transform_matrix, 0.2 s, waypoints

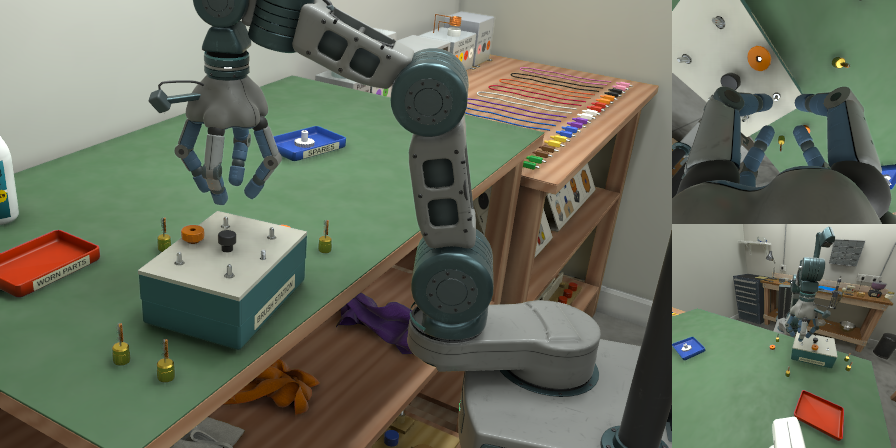R 542 91 1202, 0 0 -100, 5 -100 0, 47, tips 0 -33 157, 33 0 157, 0 33 157, -33 0 157. Base. Camera 151 1064 1653, 21 -87 -44, -97 -25 5
matrix: 0.999 0.052 -0.002 0.542 0.052 -0.999 -0.002 0.091 -0.002 0.002 -1.000 1.202; gripper: 0.047; thumb: 0.000 -0.033 0.157; index: 0.033 0.000 0.157; middle: 0.000 0.033 0.157; ring: -0.033 0.000 0.157
base: 0.000 0.000 0.000

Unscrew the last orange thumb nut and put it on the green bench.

matrix: 0.937 -0.350 -0.002 0.552 -0.350 -0.937 -0.001 0.122 -0.002 0.002 -1.000 1.203; middle: 0.000 0.032 0.157
